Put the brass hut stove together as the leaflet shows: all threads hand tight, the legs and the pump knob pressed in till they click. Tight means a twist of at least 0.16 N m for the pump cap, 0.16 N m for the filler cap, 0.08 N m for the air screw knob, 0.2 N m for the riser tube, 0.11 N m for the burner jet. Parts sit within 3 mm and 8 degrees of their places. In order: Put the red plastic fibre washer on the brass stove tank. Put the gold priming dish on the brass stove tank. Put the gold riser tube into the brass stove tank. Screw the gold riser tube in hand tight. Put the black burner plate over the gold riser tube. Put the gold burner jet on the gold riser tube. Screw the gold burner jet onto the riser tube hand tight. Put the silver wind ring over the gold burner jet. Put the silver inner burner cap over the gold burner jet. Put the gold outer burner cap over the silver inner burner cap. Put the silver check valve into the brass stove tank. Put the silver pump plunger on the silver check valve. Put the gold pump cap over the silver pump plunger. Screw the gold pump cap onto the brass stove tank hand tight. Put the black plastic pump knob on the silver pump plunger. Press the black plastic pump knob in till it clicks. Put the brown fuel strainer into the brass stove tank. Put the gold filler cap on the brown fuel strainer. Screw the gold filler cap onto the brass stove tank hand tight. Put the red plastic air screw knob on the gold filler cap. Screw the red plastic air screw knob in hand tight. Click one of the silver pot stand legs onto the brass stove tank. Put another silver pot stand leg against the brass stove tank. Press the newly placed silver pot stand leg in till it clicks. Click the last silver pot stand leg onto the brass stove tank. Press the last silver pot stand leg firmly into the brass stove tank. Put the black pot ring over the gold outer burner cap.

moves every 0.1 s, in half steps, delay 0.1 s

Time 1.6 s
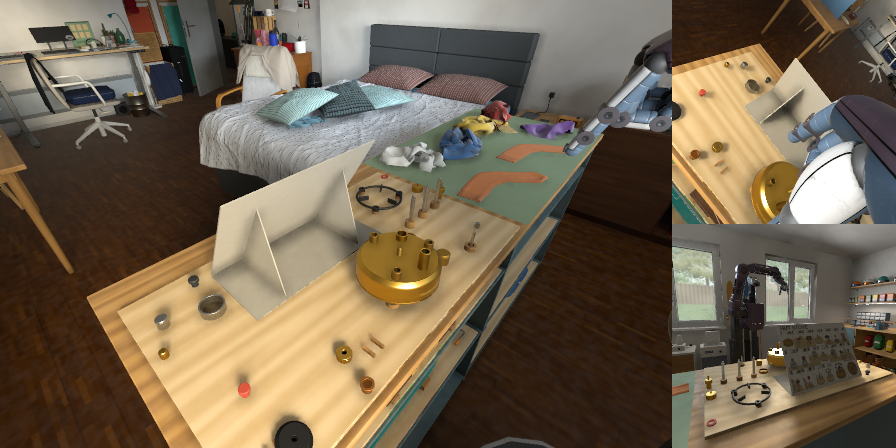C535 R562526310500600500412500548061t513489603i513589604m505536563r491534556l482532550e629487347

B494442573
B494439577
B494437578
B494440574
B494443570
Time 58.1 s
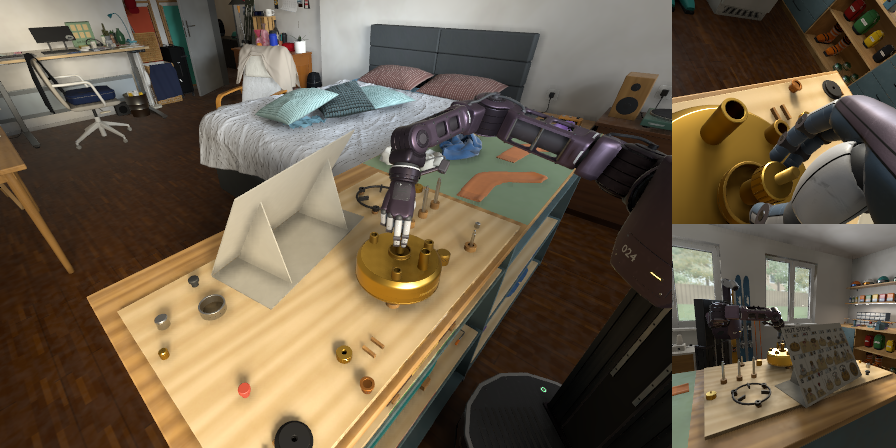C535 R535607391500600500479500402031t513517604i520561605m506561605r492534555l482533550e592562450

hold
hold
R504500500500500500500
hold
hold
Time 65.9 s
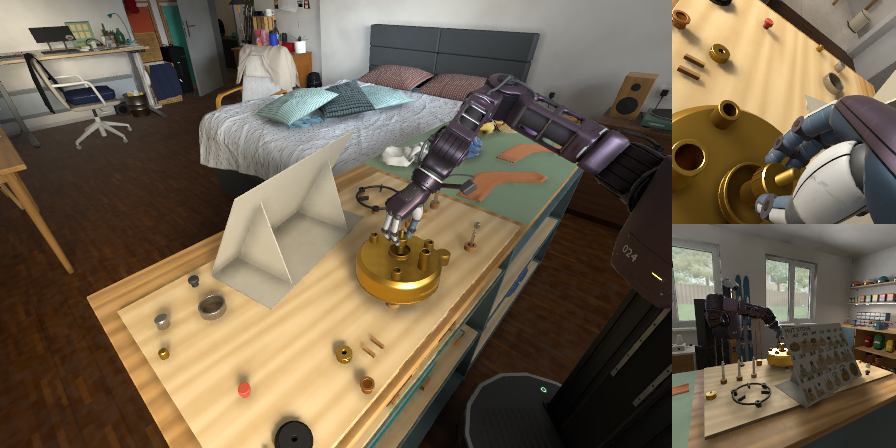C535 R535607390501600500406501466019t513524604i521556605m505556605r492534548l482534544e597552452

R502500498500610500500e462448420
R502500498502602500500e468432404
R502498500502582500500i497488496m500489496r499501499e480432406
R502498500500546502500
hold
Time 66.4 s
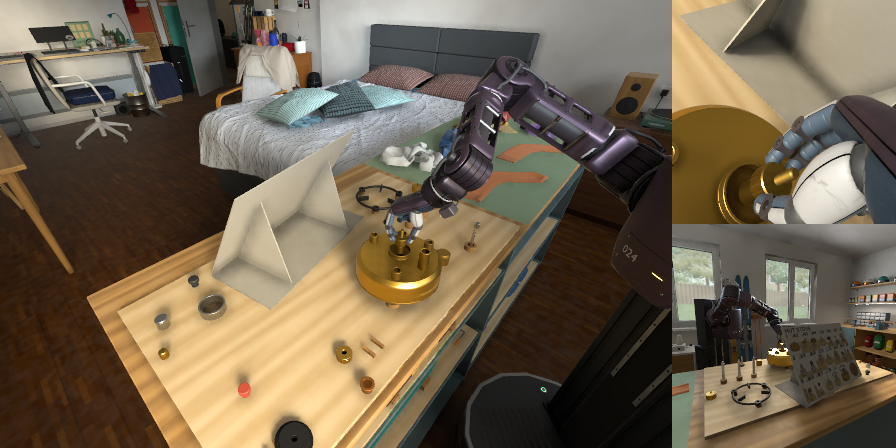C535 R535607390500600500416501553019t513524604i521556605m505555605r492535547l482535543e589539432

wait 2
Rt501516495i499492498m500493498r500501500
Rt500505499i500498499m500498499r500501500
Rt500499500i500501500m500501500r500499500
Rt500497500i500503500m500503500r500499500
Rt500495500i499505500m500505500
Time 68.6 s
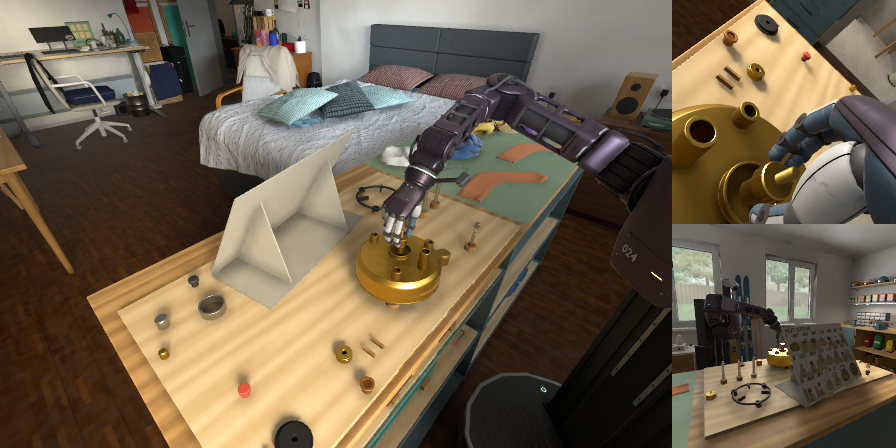C535 R535607391500600500431500428031t513517605i520561605m505561605r492534556l482532550e598553453

R502498498500406500500
R502500496500414500500
R502500496498442502500
R502500496500474502500
hold
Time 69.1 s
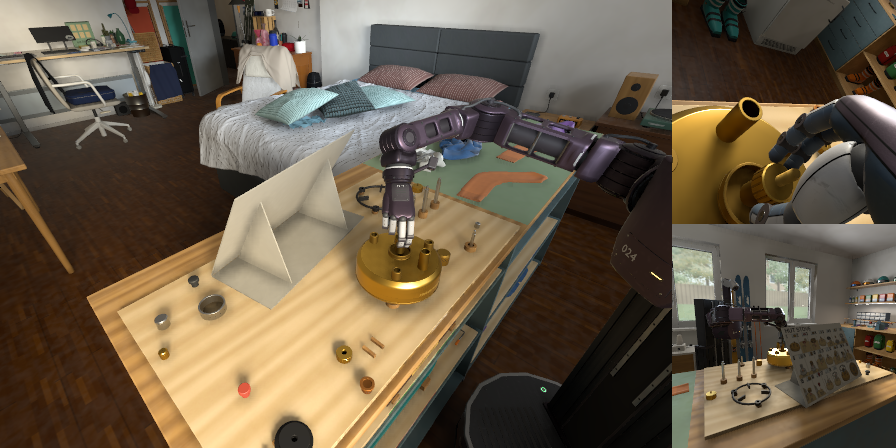C535 R535607391500600499498499400031t513517605i520561605m505561605r492534556l482532550e589564447

hold
R502498498500500500500t500503500i500498500m500498500
Rt500506500i500495500m500495500
hold
Rt500505500i500495500m500495500
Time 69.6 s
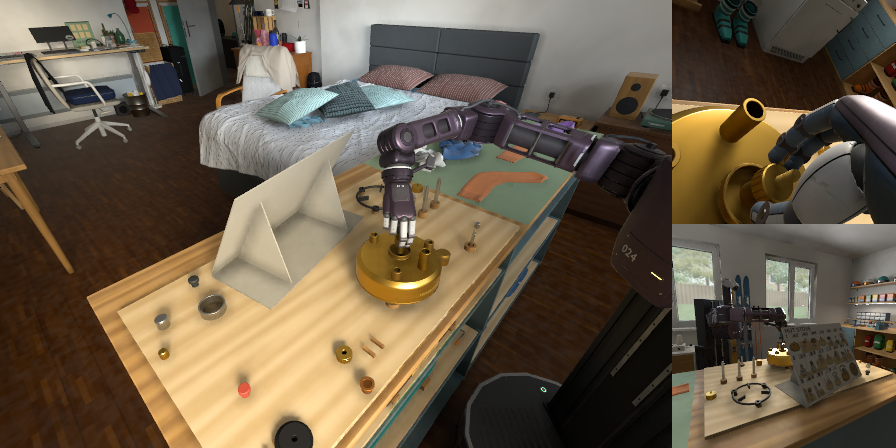C535 R535607391500600499501499400027t513519605i520559605m505559605r492534556l482532550e589564447

Rt500502500i499499500m500499500
Rt501510497i499496499m500495498r500500498l500501499
R502500500t502519494i499492497m500492496l500500498
Rt502522492i499490497m500489496r500500497l501500498
Rl501500498
R502498498500518500500t502521493i498489497m500488496r500500498l501501498e510488510
R502498498500542500500r500500498l500500498
R502498500502566500500r500500498l500500498
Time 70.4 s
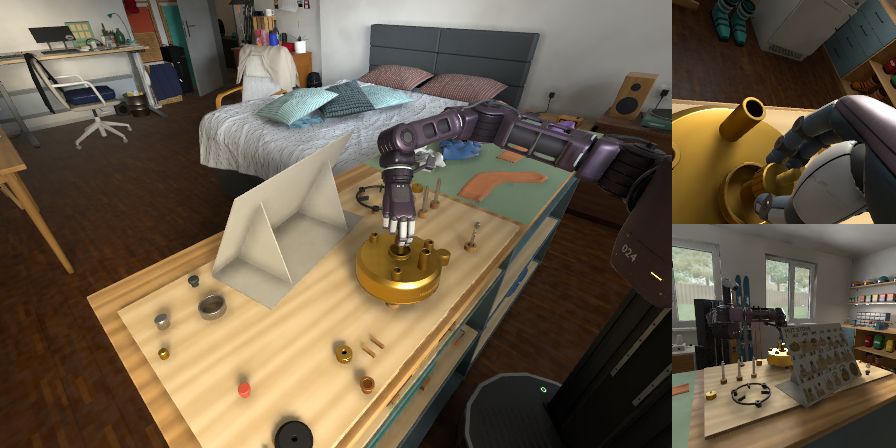C535 R535607391500600499497499400020t513524604i520556605m505557605r492533552l483533547e590563448

R502500500502588500500
R502500500500594500500r500500498l500501498e536440518
R502498500498590500500
R502500500498584500500e516446492
R502500500500586500500m499488495r500501498l500501499e500484492
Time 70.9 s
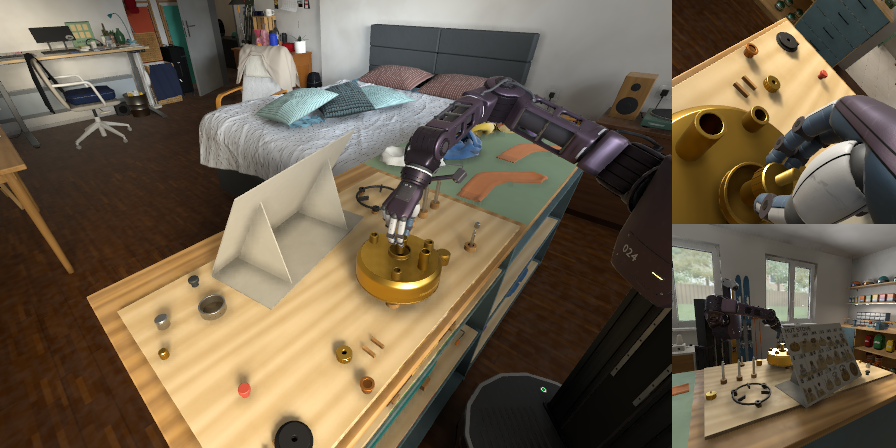C535 R535607391500600500436500423020t513524604i520556605m506557605r492533550l482534544e598551453

R502500500502592500500e486502486
R500500500500600500500
R500500500500606500500e464472444
R502500500502610500500e460454420
R502500500502600500500t500521493r500501499e470436404
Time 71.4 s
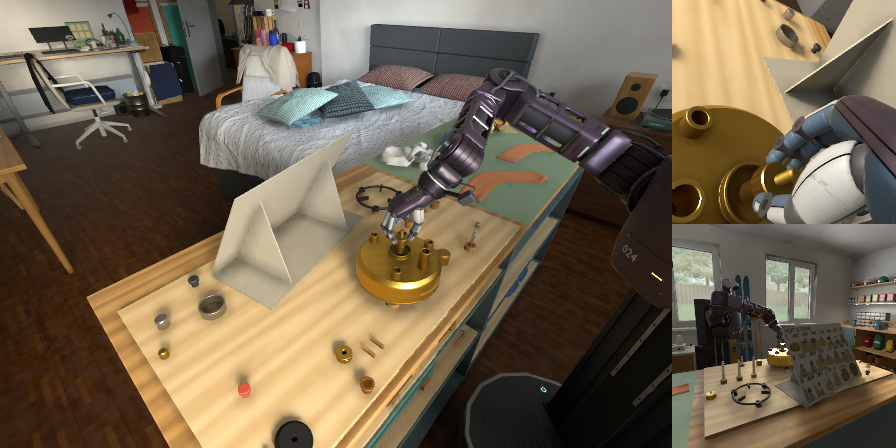C535 R535607390501600499400501507019t514524604i520556605m505556605r492534548l482535543e593547446

R502500500502580500500e482438408
R502498502502542502500
R502498502500514500500
hold
hold
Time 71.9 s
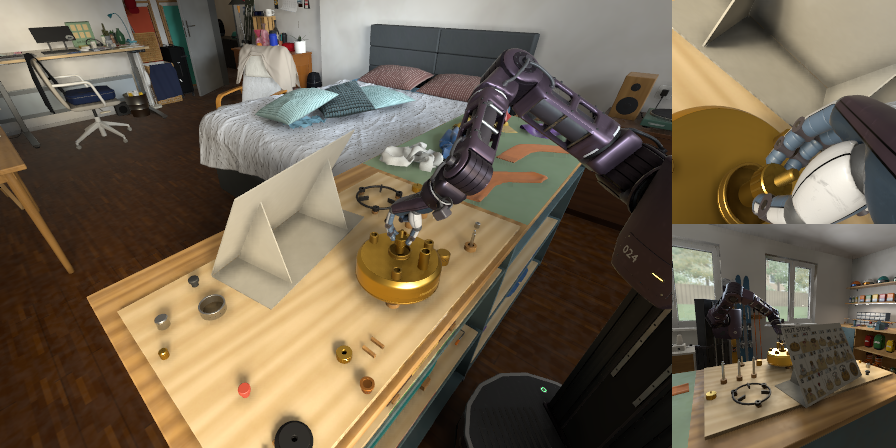C535 R535607390500600500420500559019t514523605i520555605m505555605r492535547l482535543e589536429

hold
Rt499514496i499494498m500494498r500501500
Rt500502500i500499500m500499500r500501500
Rt500498500i500502500m500502500r500499500
Rt500497500i500504500m500504500r500499500
Rt499496500i500505500m500505500
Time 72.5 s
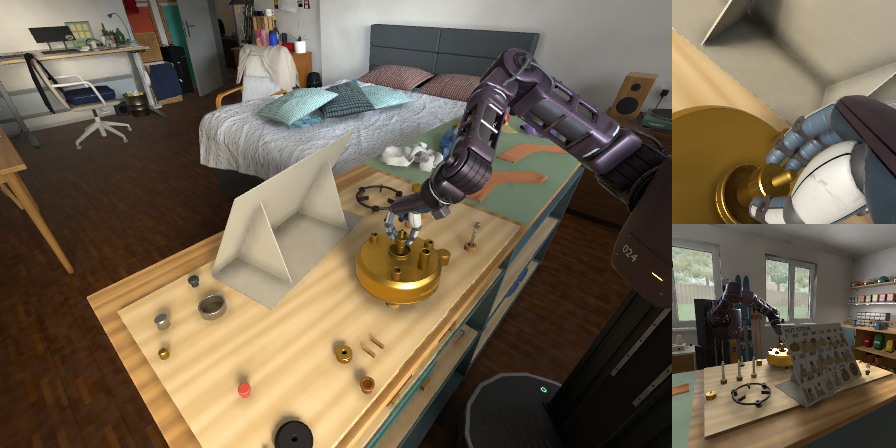C535 R535607391500600500420500560024t515520605i521557605m505557605r492535547l482535543e589536429

Rm500503500
hold
Rt499499499r500500501l500499503
R502500496500490500500m500501500r500499505
R502500498500468500500i499500500r500499504l501498503e512500522
R502498498500442500500t499500500l501499504
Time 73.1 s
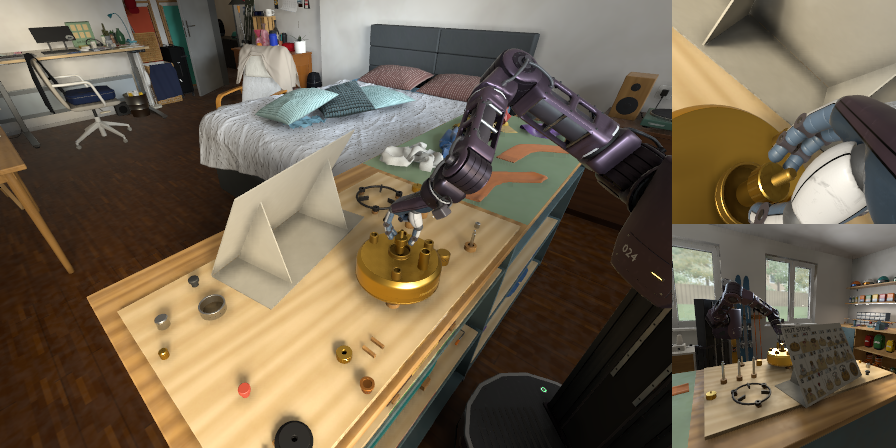C535 R535608391500600500418500557031t514517604i521561605m505560605r492534549l482534545e589536430

R502498498500414500500r499501503e526550590
R502498498500396502500
R502500504500392502500r500500503l500500501
R502498500500396502500l500500501
R500498496498402500500
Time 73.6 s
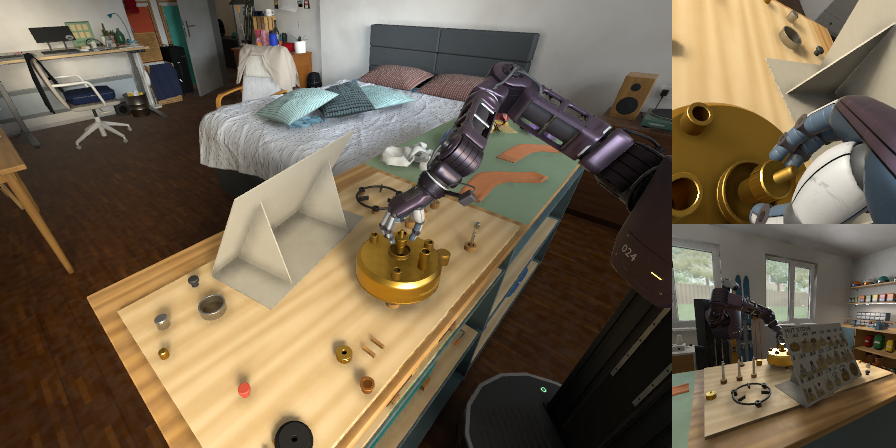C535 R535608391501600500401501484031t513517604i520561605m505561605r491534554l482533549e596546448

R500498496498408500500
R500498498498410500500
R500500500500406500500
R500500498500404502500
R500500496498410502500
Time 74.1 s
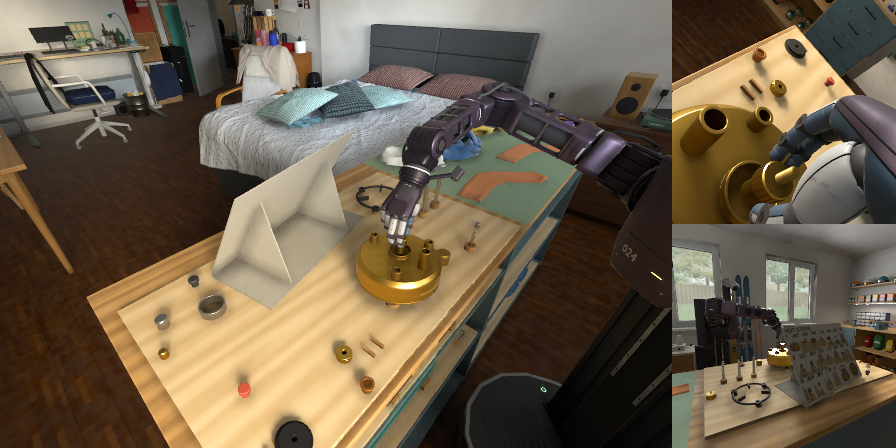C535 R535607391501600501448501414031t513517604i520561605m505561605r492534555l482533550e596557453

R502498496498422500500
R502498498500450500500
hold
hold
hold
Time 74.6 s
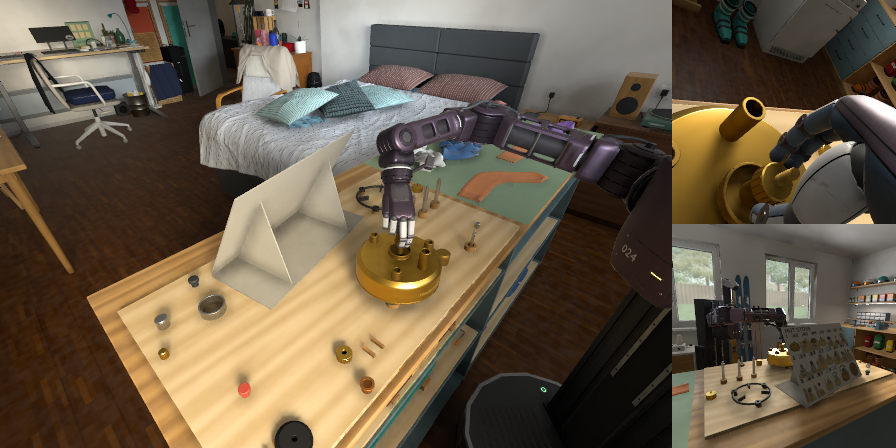C535 R535607391500600499501499400031t513517604i520561605m505561605r492534555l482533550e589564447

Rt500505500i500495500m500495500
hold
Rt500505500i500495500m500495500
Rt500504500i500500499m500501500
Rt500499500i500499500m500499500
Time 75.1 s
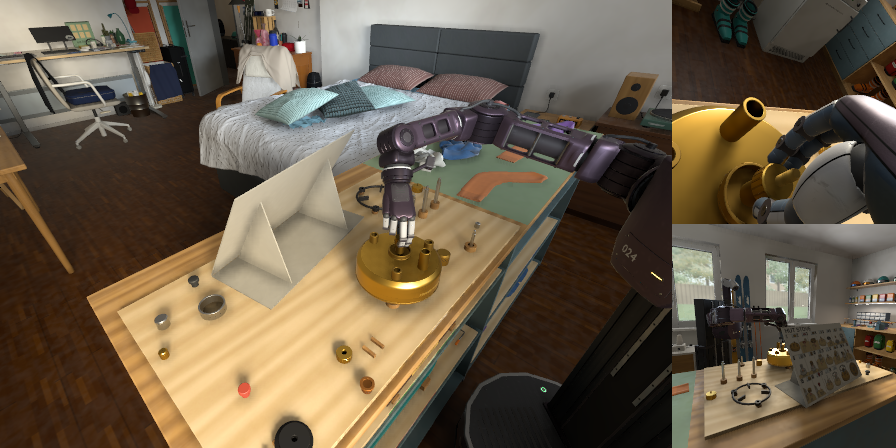C535 R535607391500600500501500400023t513522605i520557606m505558606r492534555l482533550e589564447

Rt500508498i500495499m500495498l500500499
Rt501515495i499490498m500491497r500500498l500500498
Rt502518494i499489497m500490496l501500498
R502500498500504500500r500500498l501500498
R502498498500524500500t501513496i499491498m500491497r500500498l501500498
R504498498500548500500r500500498e524480526
R504500500502572500500t501514496i498492498m499492498r500500498l500500498
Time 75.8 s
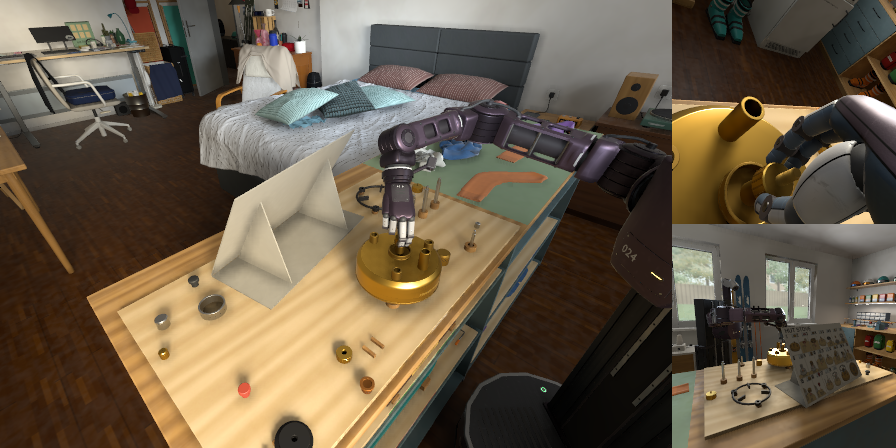C535 R535608391500600500494500400020t513524604i521556605m506557605r492534553l483533547e590564448

R502500500500590500500t502517495i498491497m499491497r500500498l500500498
R502498500500596502500t503519494i498490497m499489496r500500498
R502498500500594502500t503520493i498489497r500500498l500501498e524442502
R502500500500590500500i498488496r500501498e510458492
R502500500500594500500e492490488
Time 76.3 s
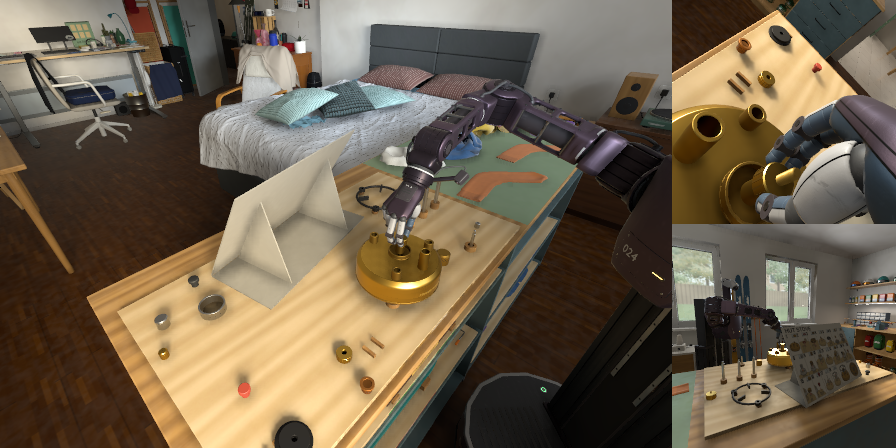C535 R535608391500600500426500433019t513525604i521556605m505557605r492534549l482533545e598553453

R500500500500600500500m500488496l500501499
R500500500500608500500
R500500498500612500500m500489496r499501499e460458428
R500500498500604502500e466434408
R502500500502588502500e478426402
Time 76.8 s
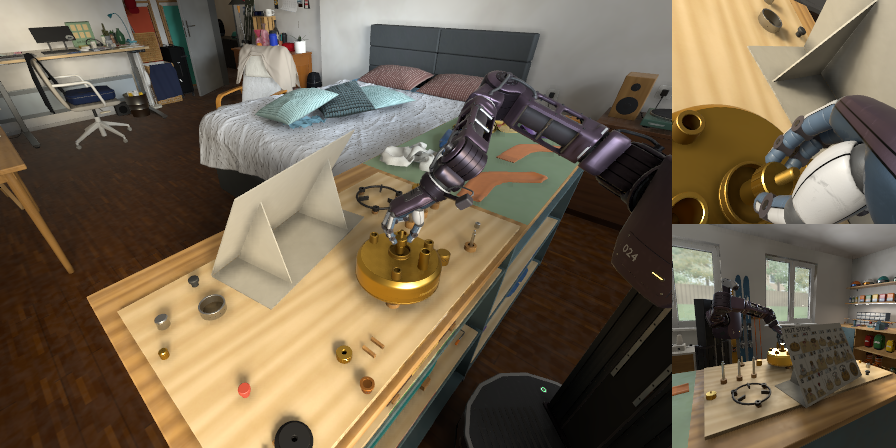C535 R535608390501600499402501519019t514524604i521556605m505556605r492535548l482535543e592547444

R502498502502556500500t501519494i497490497m500491497r500501499l500501500e490450430
R502498502500524500500t501515496i498491498m500493498
Rt501517494i498490497m500492497
R502498502500500500500t501520493i498489497m500491496
Rt501522492
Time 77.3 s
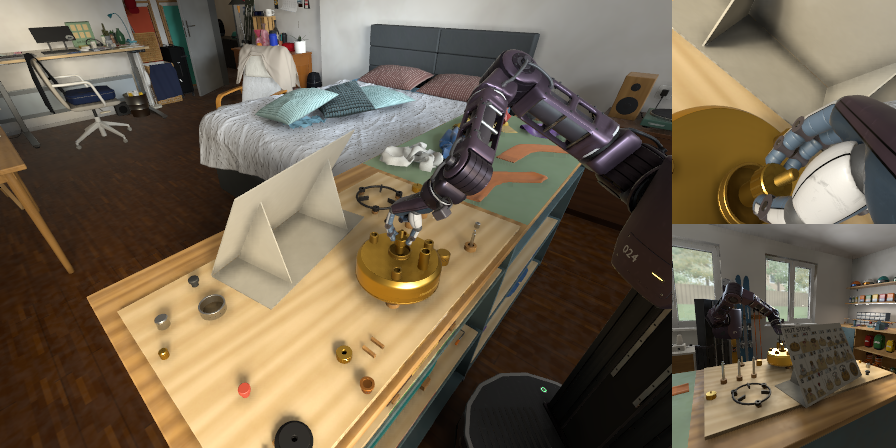C535 R535608390500600500420500559020t514523604i521555605m505556605r492536547l482535543e589537429

Rt501519494i498491497m499492497
R502500500t500508498i499496499m500497499
Rt500499500i500501500m500501500
Rt500497500i500503500m500503500
Rt500496500i500505500m500505500
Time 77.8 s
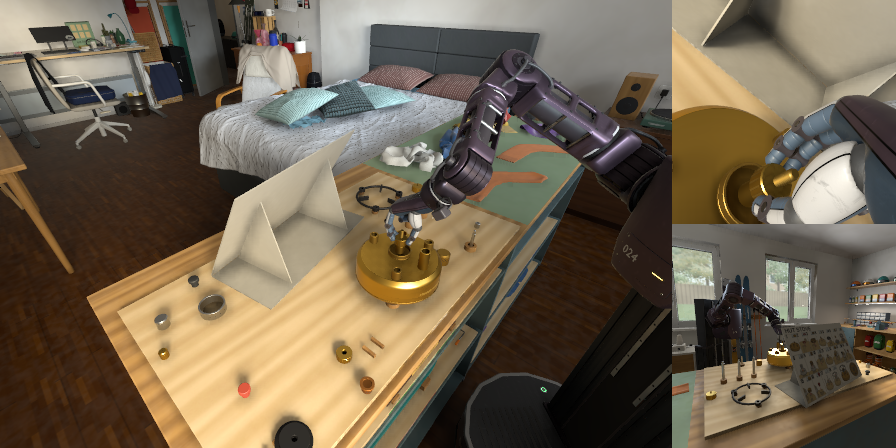C535 R535608391500600500420500560022t514522604i521556605m506556605r492536547l482535543e588537429

hold
hold
Rt499499500r500500501l500500501
R502498496500498500500i499500500r500497503l500498504
R502498496500480500500i499500500r500499504l500499503
R502498498500456500500r500498504l501498504
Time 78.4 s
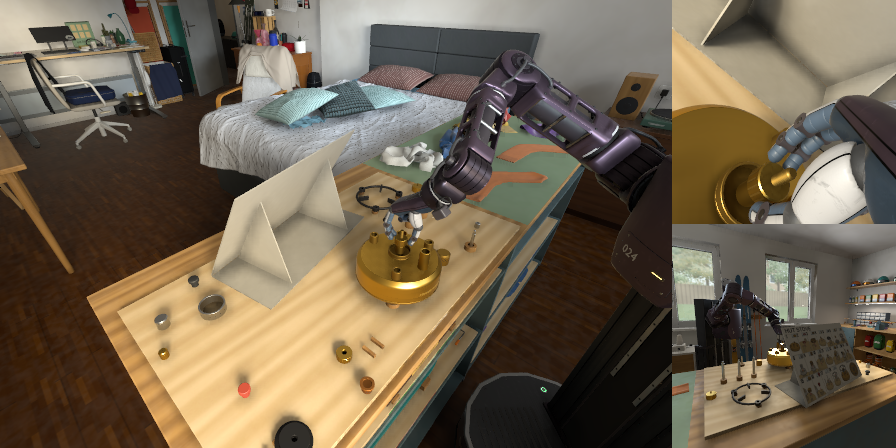C535 R535608391500600500419500559030t513518604i521561605m505561605r492535548l482535544e589537430

R502500498500426500500r500500505l500500502
R504500498500400500500e532548590
R504498498500392500500l500500501e534564592
R502498502500396500500r500500502l500500501
R500500500498402500500
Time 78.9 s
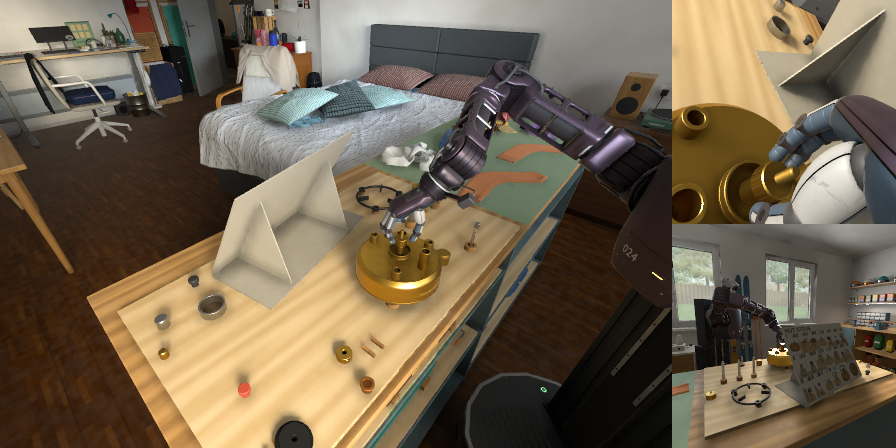C535 R535608391501600500400501493031t513518604i520561605m505561605r492534554l482534548e595545447

R500498496498406502500l500500501
R500498496498410502500
R500498498500408500500l501499501
R500500500500404500500
R500500498498408500500
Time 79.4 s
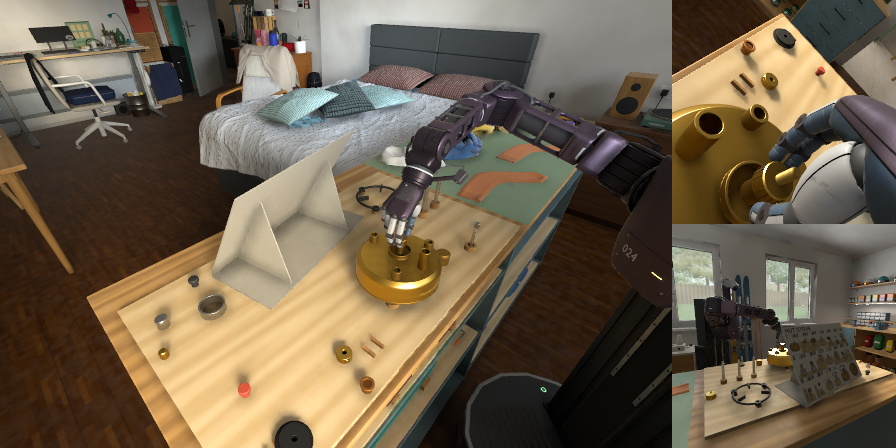C535 R535608391500600501434500425031t513518604i520561605m505561605r492534556l481534549e597556454

R502500496498412500500
R502500496500434500500
R502500496500466502500
hold
hold
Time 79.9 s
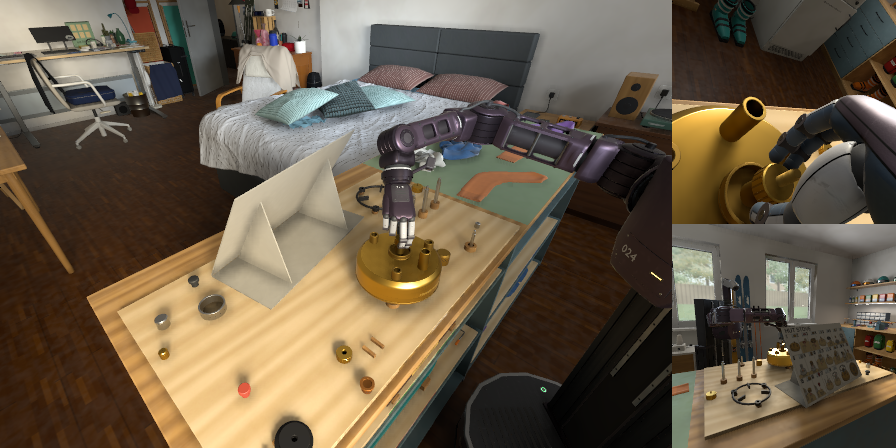C535 R535608390500600499501499400031t513518604i520561605m505561605r492534556l482533550e589565447

R502498500
hold
Rt499505500i500495500m500495500
hold
Ri500495500m500495500
Rt500504500i500499500m500501500
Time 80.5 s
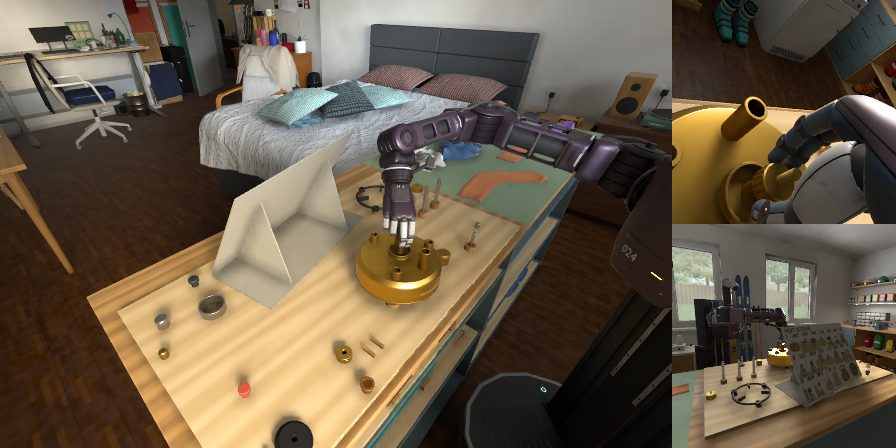C535 R535608391500600499502499400024t512521604i520558606m506558605r492534556l482533550e589565447

Rt500501500i500498500m500499500
Rt501509498i499495499m500495498r500500499l500500499
Rt502516495i499490497m499490496r500500497l500500498
Rt501515496m499491497
R502498498500504500500m500491497l501500498
R502498498500524500500t501515496r500500498l501501498
R500498500500550500500r500500498e524482526
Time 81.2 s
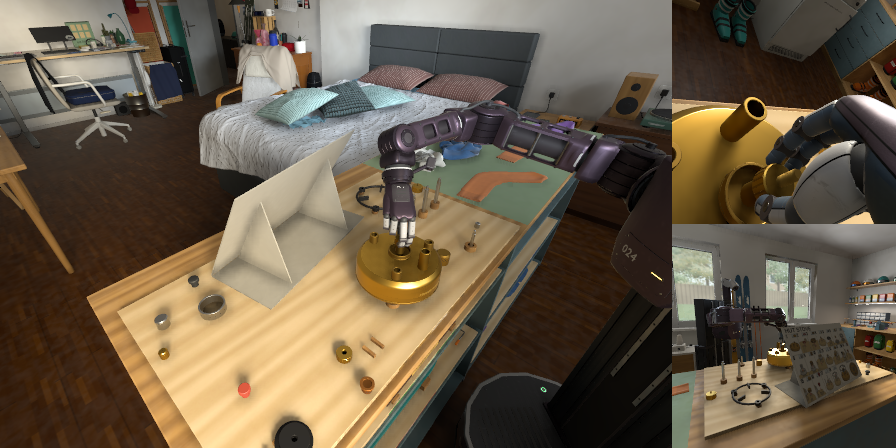C535 R535608391500600500499500400020t512523604i521555605m505557605r492534553l482533547e589565447

R502498500500576500500r500500498l500500498
R500498500500594500500t502518494i498490497m499490497r500500498l500500498e540452530
R500498500500596500500t503520493i498489497m499489496r500500498
R502498500498592500500t503521492i497488496m499488495r500500498l500500498e522436498
R502500500498590500500r500501498l500501499e510456492
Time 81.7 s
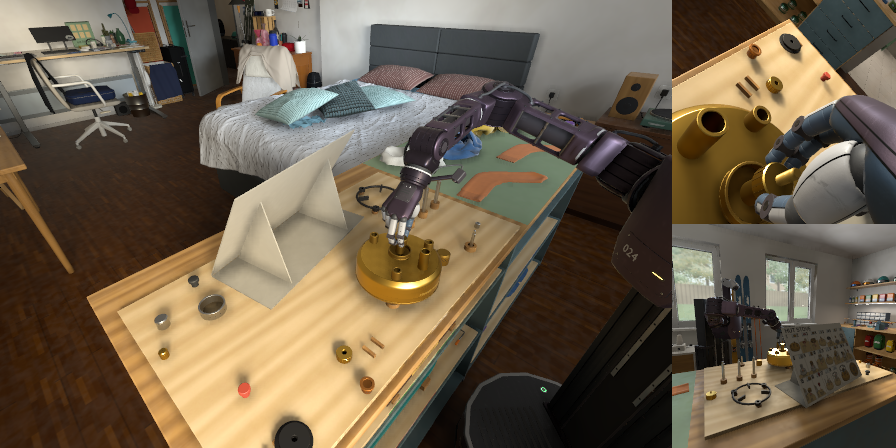C535 R535608391500600501438501422019t513524604i521556605m506557605r492534550l482534545e597556453

R502500500500590500500l500501499e494496492
R500498500502594500500
R500498500500602500500
R500498498500612500500t501520493m499489496r499501499l500501499e460466432
R500500498500606500500e464442412
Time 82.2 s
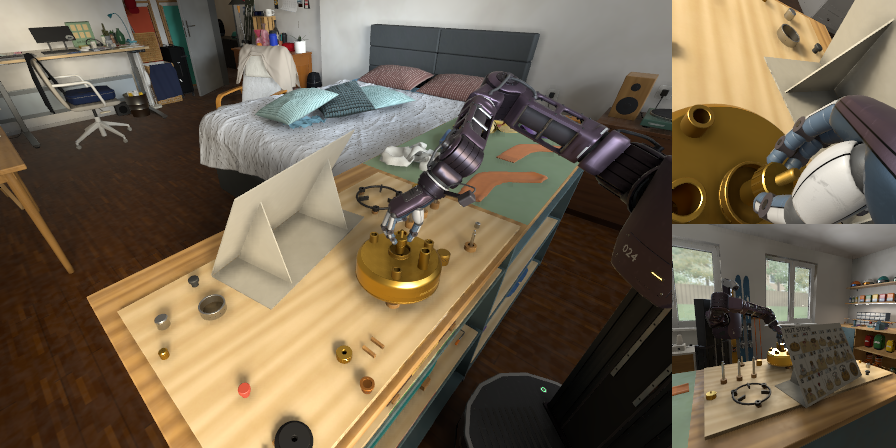C535 R535608391501600499400501507019t514524604i520556605m505556605r492535548l482535543e594549448

R502500500502592500500e476428402
R502498502502562502500e488446426
Rt500521492i499488497r500501499
R502498502500506500500
hold
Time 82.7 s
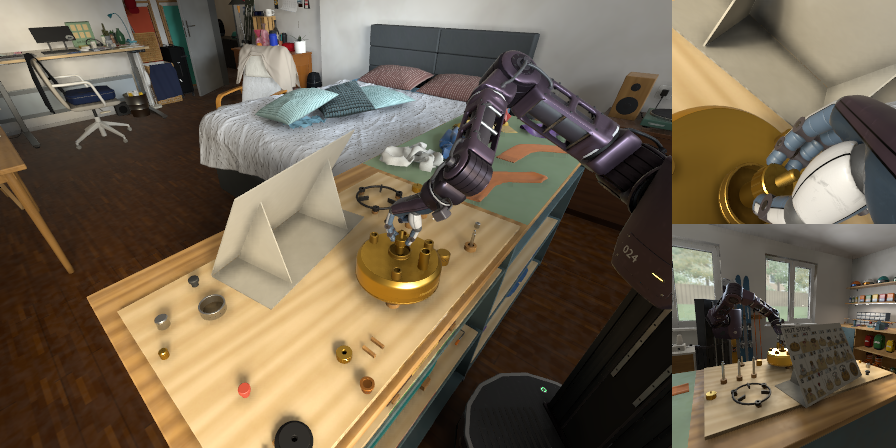C535 R535608390500600500419500559019t514523604i520555605m504555605r491536547l482535542e588537430

Rt499522492m500491497
Rt499519494i498491497m500493498
Rt500508498i499496499m500497499
Rt500499500i500501500m500501500
Rt500497500i500503500m500503500
Rt500496500i500505500m500505500
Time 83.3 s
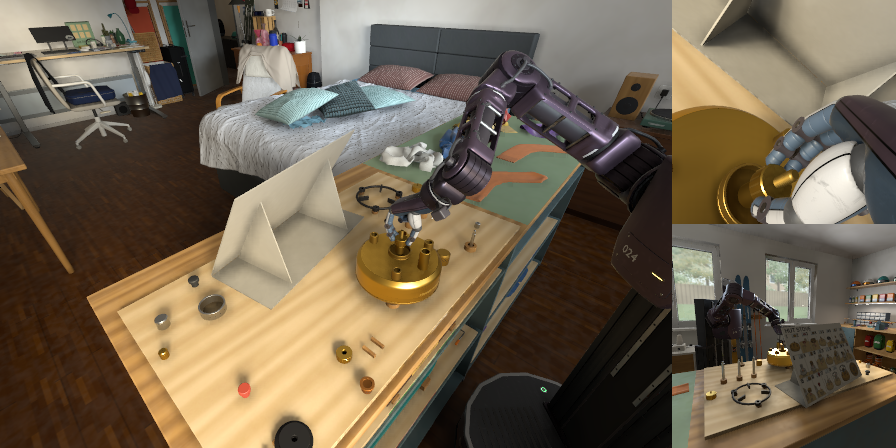C535 R535608391500600500420500560022t514521605i520556605m505556605r491536547l482535542e588537429

Rm500504500
hold
Rt499499500i500502500r500499502l500499502
R502500496500498500500i500501500m500501500r500499503
R502500498500480500500r500498506l501498505
R502498498500456500500m501501500l500499503
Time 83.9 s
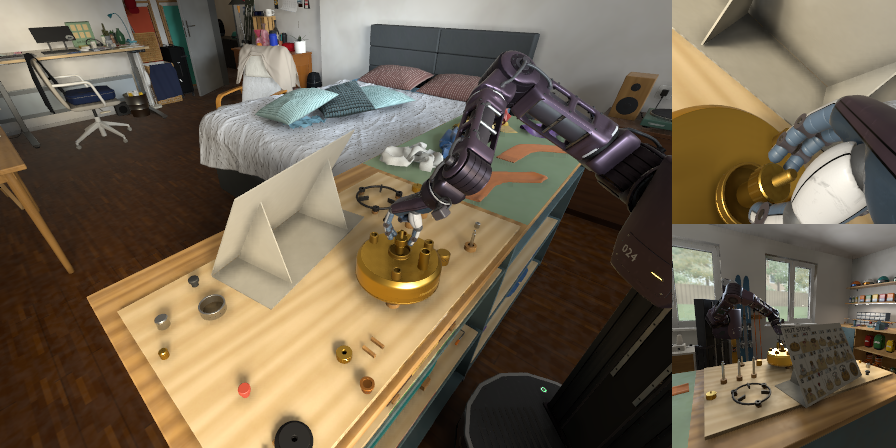C535 R535608391500600500419500559030t513518605i520561605m505560605r491535549l482535544e588537429

R504498498500426500500r500500503l501498503
R504498498500402500500r500500502l500499502e534540586
R502500500500394500500r500500502l501499502e534562590
R500500500500396500500
R500498498498400500500r500500501l500500501
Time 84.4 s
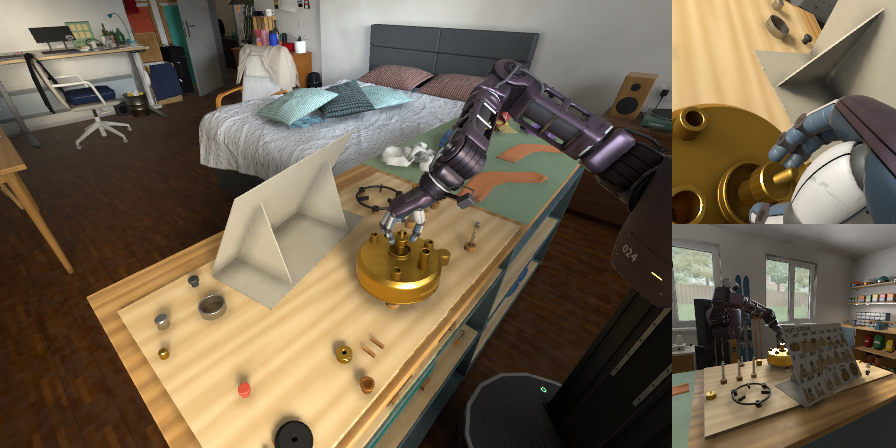C535 R535608391501600500400501494031t513517605i520561605m506561605r491534554l482532549e595545446

R500498496498406502500r500500501
R500498498498410502500
R500500500500408500500l500501501
R500500500500406500500
R502500498498406500500
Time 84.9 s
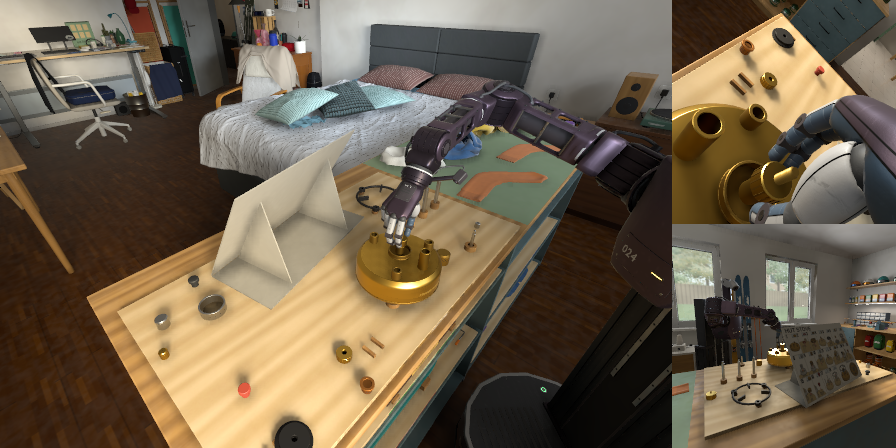C535 R535608391500600501440501420031t513517605i520561605m506561605r492534555l482532550e597557454

R502500496498410500500
R502500496500432500500
R502498496500468502500
hold
hold
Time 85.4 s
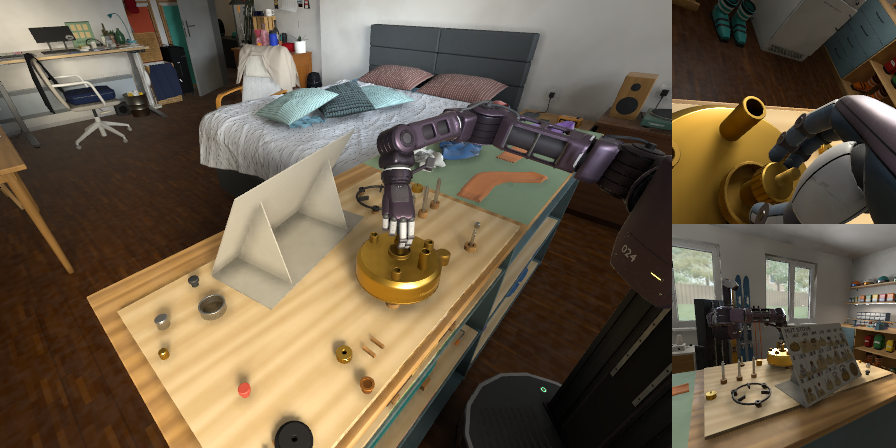C535 R535608391500600499501499400031t513517605i520561605m506561605r492534555l482533550e589565447

hold
Rt499505500i500494500m500495500
hold
Rt500505500i500494500m500495500
Rt500505500i499499500m499500500
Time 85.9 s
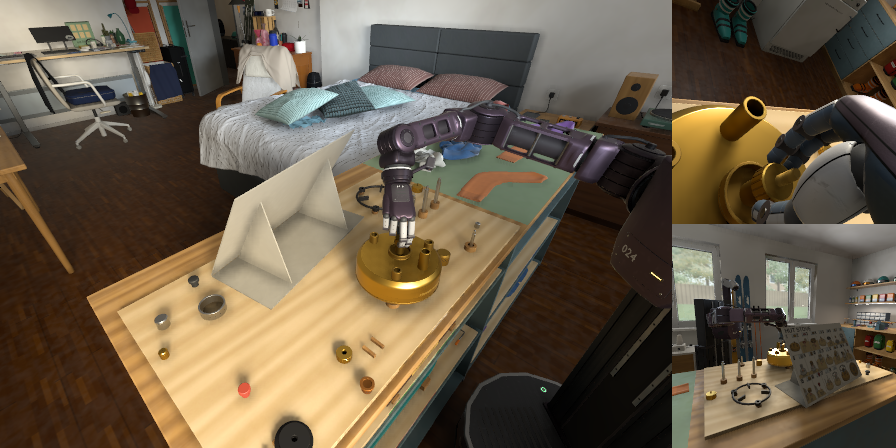C535 R535608391500600499501499400024t512521605i521557606m506558605r492534555l482533550e589565447

Rt500503499i499497499m500498499
Rt501511497i499493498m500494498r500500498l501500498
Rt502519493i499488496m500489496
Rt502521493i498487496m499488496r500500497l501500498
R502500498500512500500i498487496l500500498
R502500498500534500500r500500498e518486520
R502500500502562500500r500500498l500500498
